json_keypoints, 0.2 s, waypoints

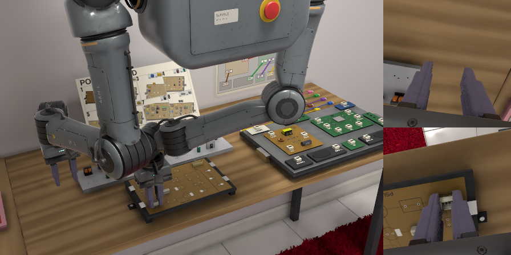R 180 107 34, -1 0 -100, 0 100 0, 17. L 329 320 93, 0 0 -100, 0 100 0, 40. Base. Camera -787 451 840, 79 -38 -49, -45 -89 -2
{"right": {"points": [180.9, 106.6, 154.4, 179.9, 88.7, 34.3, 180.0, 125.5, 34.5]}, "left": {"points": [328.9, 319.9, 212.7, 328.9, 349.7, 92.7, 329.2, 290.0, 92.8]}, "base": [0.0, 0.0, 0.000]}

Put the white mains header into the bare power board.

{"right": {"points": [180.9, 106.5, 153.4, 180.0, 97.1, 33.4, 180.0, 117.1, 33.4]}, "left": {"points": [328.9, 320.1, 212.9, 329.0, 349.9, 92.9, 329.2, 290.2, 92.9]}, "base": [-0.2, 0.0, 0.000]}
